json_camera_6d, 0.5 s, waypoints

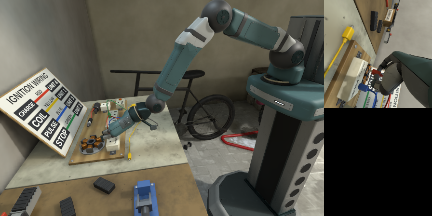R -223 104 733, -71 31 63, -51 38 -77, 2, tips 19 35 106, 18 58 108, 6 45 63. Base. Camera 1327, -5 -88 -47
{"arm": {"position": [-0.223, 0.104, 0.733], "rotation": [0.479, 0.871, 0.106, -0.514, 0.376, -0.771], "gripper": 0.002, "thumb": [0.019, 0.035, 0.106], "index": [0.018, 0.058, 0.108], "middle": [0.006, 0.045, 0.063]}, "base": [0.000, 0.000, 0.000]}

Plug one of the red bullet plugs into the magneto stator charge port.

{"arm": {"position": [-0.222, 0.112, 0.740], "rotation": [0.475, 0.864, 0.168, -0.492, 0.419, -0.763], "gripper": 0.000, "thumb": [0.020, 0.051, 0.096], "index": [0.022, 0.041, 0.097], "middle": [0.006, 0.045, 0.063]}, "base": [0.000, 0.000, 0.000]}
